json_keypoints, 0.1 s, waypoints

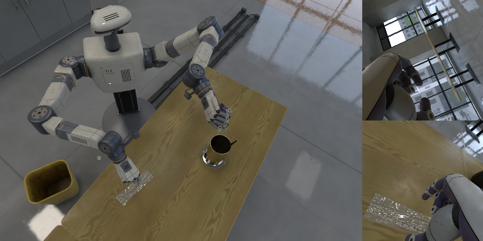R 669 -14 860, 0 0 -100, 91 41 0, 44, tips 15 6 125, 15 87 125, 6 43 75, -10 40 66, -21 39 60. L 641 382 1150, 49 81 -31, -86 51 -1, 11, tips 17 -28 106, 18 -66 108, 7 -43 74, -10 -41 66, -21 -39 59. Base. Camera 985 41 1858, -47 20 -86, 26 96 8
{"right": {"points": [668.9, -13.5, 980.1, 639.4, -27.0, 860.2, 697.9, -0.6, 860.0], "thumb": [15.3, 6.1, 124.7], "index": [15.2, 87.2, 125.4], "middle": [6.0, 43.4, 74.5], "ring": [-10.2, 40.0, 66.3], "little": [-21.0, 39.3, 59.5]}, "left": {"points": [582.2, 284.6, 1187.6, 627.8, 390.2, 1150.1, 654.5, 374.2, 1150.3], "thumb": [17.2, -28.3, 106.5], "index": [17.8, -65.5, 107.5], "middle": [6.7, -43.2, 74.3], "ring": [-9.6, -40.5, 66.0], "little": [-21.3, -39.3, 59.5]}, "base": [0.0, 0.0, 0.000]}

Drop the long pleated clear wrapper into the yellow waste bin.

{"right": {"points": [682.2, -20.3, 942.9, 654.2, -36.5, 823.0, 709.6, -4.5, 822.8], "thumb": [15.3, 5.7, 124.7], "index": [15.2, 87.3, 125.4], "middle": [6.0, 43.5, 74.2], "ring": [-10.4, 39.9, 65.6], "little": [-21.3, 39.2, 59.0]}, "left": {"points": [583.0, 284.4, 1187.1, 628.2, 390.3, 1149.6, 655.6, 373.9, 1149.8], "thumb": [17.2, -28.0, 106.6], "index": [18.3, -65.5, 107.5], "middle": [6.7, -43.4, 72.6], "ring": [-9.7, -40.4, 65.7], "little": [-21.1, -39.5, 59.5]}, "base": [0.5, -0.4, 0.000]}
